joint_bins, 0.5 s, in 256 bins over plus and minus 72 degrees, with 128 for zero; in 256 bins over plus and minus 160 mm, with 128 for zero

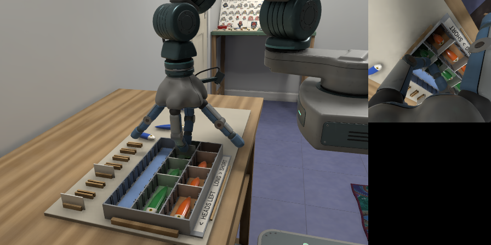R joints 20 -72 25 119 -2 37 -37, 420 210 56, -3 0 -100, 2 100 0, 0, tips 0 -9 157, 121 0 141, 0 9 157, -121 0 141. Torso joints 572. Base. Camera 235 796 370, 28 -88 -39, -96 -29 -4

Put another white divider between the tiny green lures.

128 128 131 128 128 125 128 0 128 126 128 128 128 128 128 131 129 128 128 128 128 128 128 128
